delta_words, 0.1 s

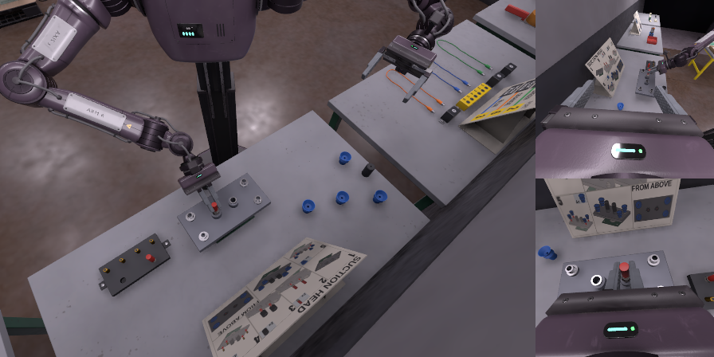R -113 773 320, 45 63 -64, -82 1 -58, 14. L 331 472 537, -61 35 -71, -76 1 65, 110. Base. Camera 923, 6 88 48, 100 -6 0

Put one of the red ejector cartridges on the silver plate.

R down 5 near 1 close 14 L right 0 tipaway 0 B500500500
